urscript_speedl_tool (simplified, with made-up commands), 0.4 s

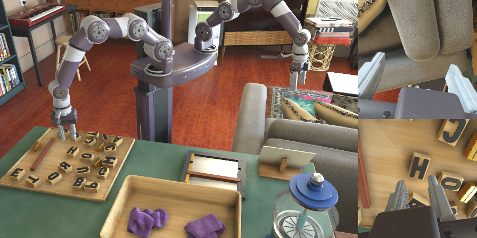R -449 789 1076, 1 100 0, 98 -1 20, 33. L 584 637 1326, 12 99 -10, -64 0 -77, 94. Base. Camera 895, 2 54 84, 100 -3 0

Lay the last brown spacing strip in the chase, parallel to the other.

right: speedl(in_tool([0.110, -0.205, 0.032, 0.00, 0.00, 0.49]), a=5)
right: rq_move(166)
left: speedl(in_tool([-0.001, 0.000, -0.001, 0.00, 0.00, 0.00]), a=5)
left: rq_move(0)
set_base([0.000, 0.000, 0.000])
